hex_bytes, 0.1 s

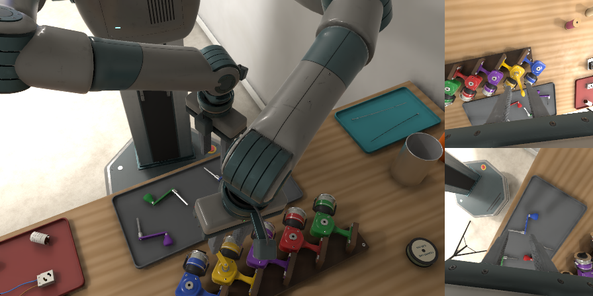R -12 744 544, -1 100 1, 72 1 -69, 50. L 10 665 301, -13 99 7, -92 -10 -39, 36. Camera 825, 0 80 61, 100 0 0

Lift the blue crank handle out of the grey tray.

8338228138008008009BA7AF80075D77E789893B82
